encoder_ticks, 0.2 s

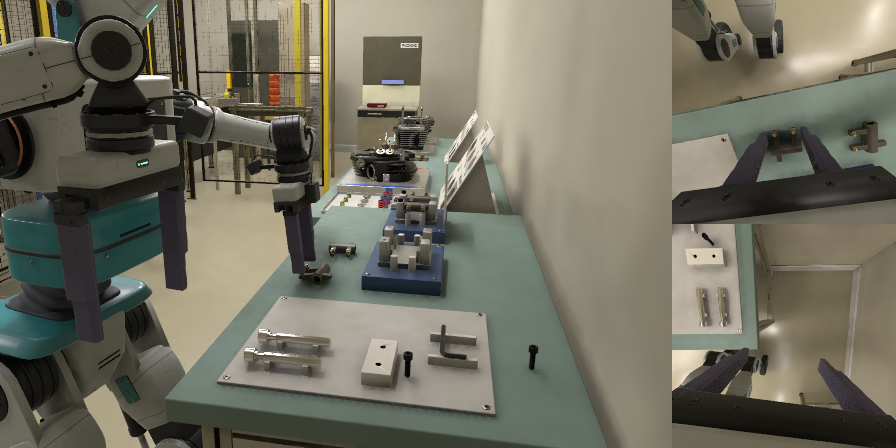R joints 108 65 -89 105 -78 105 -139, 421 -340 1029, 0 0 -100, 0 -100 0, 128. L joints 66 52 -67 128 75 -101 77, 377 201 886, 11 1 -99, -10 99 0, 61. Torso joints 335. Base. Camera 823 -803 1282, -34 90 -28, 94 35 0
3276,2793,1039,3240,1160,3242,466,128,2801,2635,1289,3506,2899,899,2926,61,335,0,0,2048

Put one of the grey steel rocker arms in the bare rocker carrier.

3276,2793,1038,3239,1160,3242,466,128,2784,2636,1277,3501,2874,916,2921,61,335,0,0,2048
